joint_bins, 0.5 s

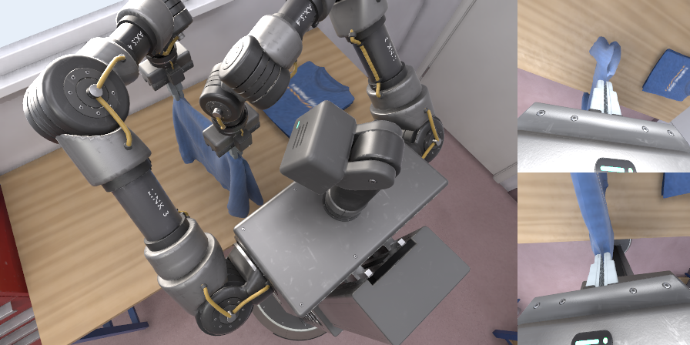R joints 136 -5 -84 111 -70 42 33, 301 56 419, 0 0 -100, 6 -100 0, 4. L joints 136 2 -121 83 -69 49 -9, 532 74 416, 0 1 -100, 7 -100 -1, 3. Torso joints 765. Base. Camera 7 206 1021, 33 -24 -91, -62 -79 -2

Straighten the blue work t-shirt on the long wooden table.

128 128 128 128 128 128 128 0 128 128 128 128 128 128 128 12 128 128 128 145
